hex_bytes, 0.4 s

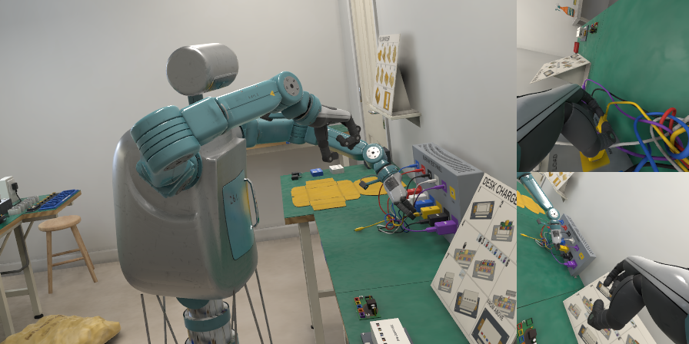R 151 251 1287, 22 97 13, 82 -26 50, 18, tips 17 24 106, 17 70 108, 7 43 74. L 388 557 1749, 53 85 -2, 11 -4 99, 4, tips 19 -33 107, 18 -59 109, 6 -45 63. Base. Camera 1424, -3 20 98, 99 15 0

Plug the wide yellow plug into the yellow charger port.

800800800800800800D0A8008008008008008008008008007C380A815800800800FFF800800800800800800800800800800800800
